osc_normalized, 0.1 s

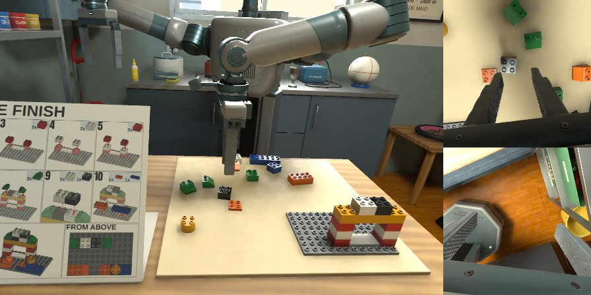R 484 -360 271, 0 0 -100, 0 -100 0, 128. L 630 196 91, 0 1 -100, -86 -51 0, 47. Base. Camera 1198 438 399, -83 -39 -39, -44 90 5

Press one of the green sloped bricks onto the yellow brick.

[0.000, 0.000, 0.000, 0.000, 0.000, 0.000, -1.00, -0.009, -0.070, -0.033, -0.001, 0.002, 0.008, 0.27, 0.000, 0.000, 0.000]
